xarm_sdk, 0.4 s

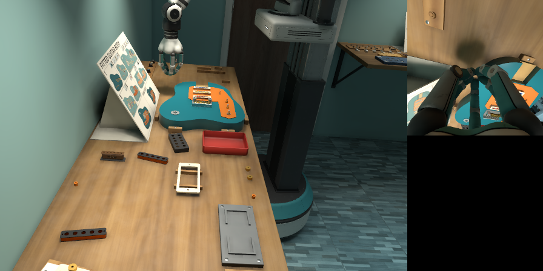R 581 167 95, 0 0 -100, -74 68 0, 10, tips 0 -11 146, 12 -4 146, 9 11 146, -9 10 146, -11 -4 146. Base. Camera 600 1634 600, -11 -87 -49, -99 9 7
arm.set_servo_cartesian([581.1, 166.7, 94.7, -179.8, 0.2, -132.5])
arm.set_gripper_position(54)
arm.move_thumb(0.0, -11.4, 146.2)
arm.move_index(12.0, -4.0, 145.8)
arm.move_middle(8.9, 11.0, 146.2)
arm.move_ring(-8.7, 10.3, 146.1)
arm.move_little(-11.5, -3.5, 146.1)
base.move(0.0, 0.0, 0.0)

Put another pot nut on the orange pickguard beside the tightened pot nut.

arm.set_servo_cartesian([505.7, 252.7, 94.5, -180.0, 0.0, -100.6])
arm.set_gripper_position(0)
arm.move_thumb(0.0, -2.1, 141.1)
arm.move_index(0.1, -0.2, 138.8)
arm.move_middle(-1.8, 1.4, 138.2)
arm.move_ring(1.3, 0.3, 138.1)
arm.move_little(1.4, 0.7, 138.3)
base.move(-0.2, 0.0, 0.0)
